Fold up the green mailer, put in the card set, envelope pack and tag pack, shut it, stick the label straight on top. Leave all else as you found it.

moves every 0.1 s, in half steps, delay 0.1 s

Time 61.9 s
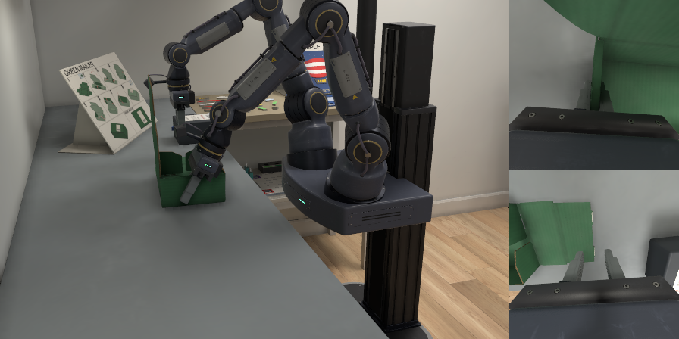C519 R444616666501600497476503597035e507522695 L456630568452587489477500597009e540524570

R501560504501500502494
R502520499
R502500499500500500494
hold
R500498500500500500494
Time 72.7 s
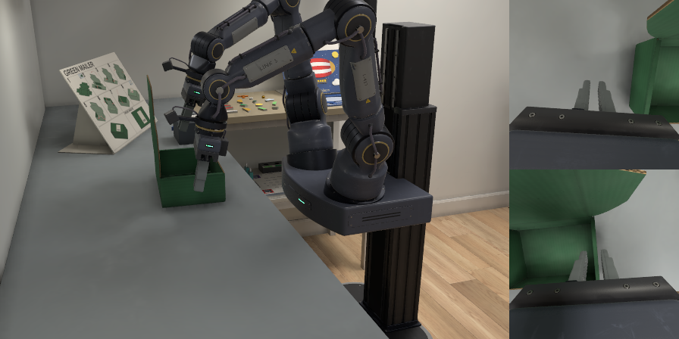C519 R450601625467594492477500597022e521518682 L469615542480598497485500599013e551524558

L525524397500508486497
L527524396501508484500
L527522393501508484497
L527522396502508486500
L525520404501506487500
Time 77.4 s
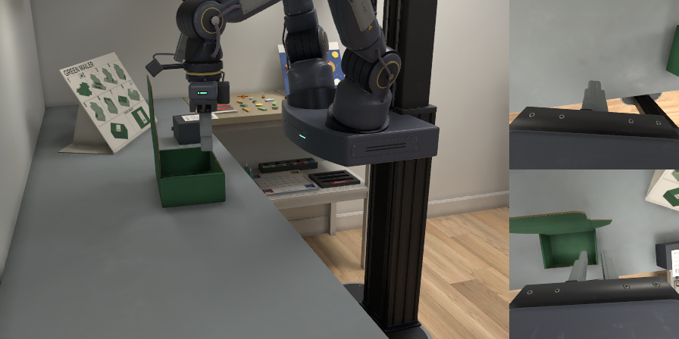C519 R450554625466594493477500597022e521470682 L479577500500600500495500600000e540491542

B501478508
B502465513
B502454517
B502445520
B503439523
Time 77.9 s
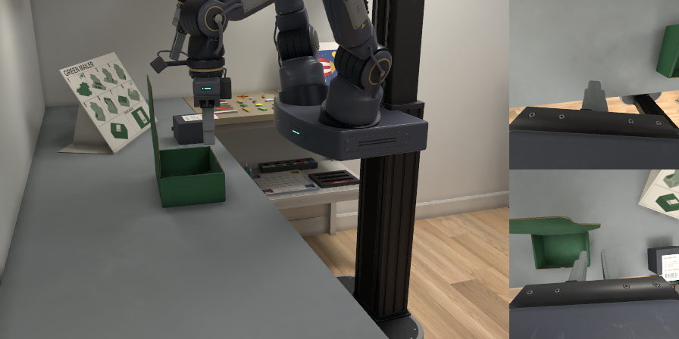C519 R445554636467594491473500596022e515470693 L480577511500600500491500600000e539491554

B504436524
B504434525
B503437524
B503440523
B503446521
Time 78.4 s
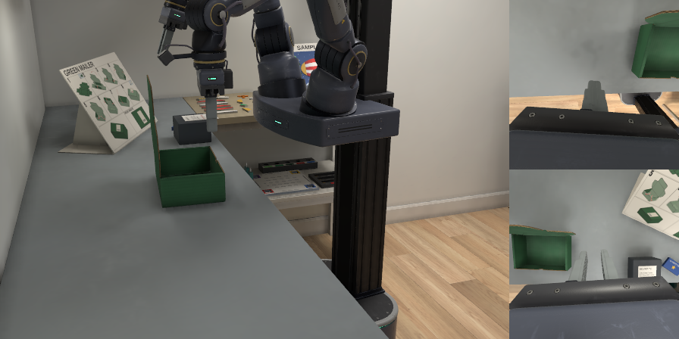C519 R433554656468594488465500594022e498470719 L479577535500600500482500598000e534491582

B502453518
B501464513
B501476508
B501489504
hold
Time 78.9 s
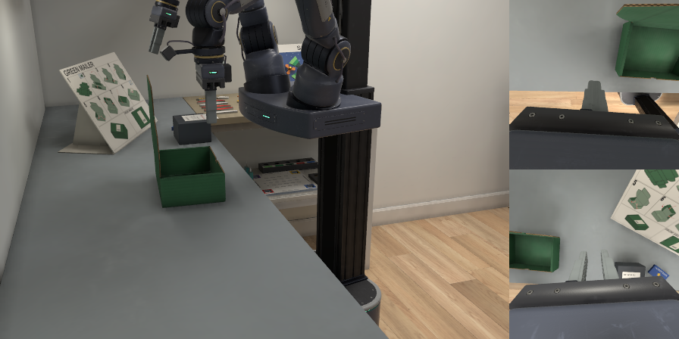C519 R426554668469594486460500592022e486470736 L477577550500600500477500597000e530491601

hold
L503498500
hold
hold
hold
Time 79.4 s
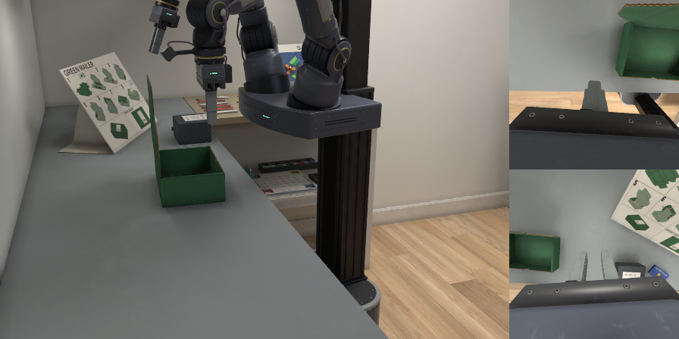C519 R426554667468594487460500592022e486470736 L478577549500600500477500597000e529491602

hold
R488508545502490499522 L503526500
R476518588505478497500 L503556500
R470524610507474495500 L504570502
R470524610508474497500 L504564502
R472522606506474498500 L503538500
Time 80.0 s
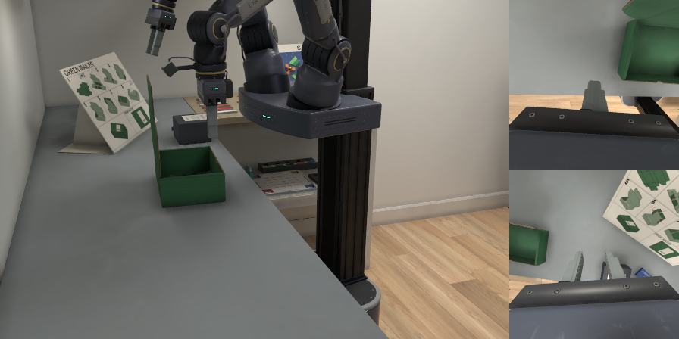C519 R422557681472595486449498586044e484470746 L478587549500600500477500597000e528494599

R472522606506474498500
R471524608508474497500
R472524606508474497500
R470524607507472495500 L501498502
R470522607508472497500
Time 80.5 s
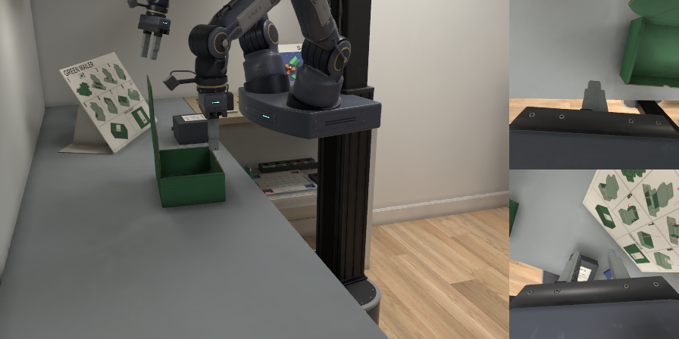C519 R413565712479597485428495569044e483472760 L478592548500600500477500597000e527496598

R471522604508474497500
R470522607508474497500
R470522607508474497500
R472524606508472497500
R472524606508472497500
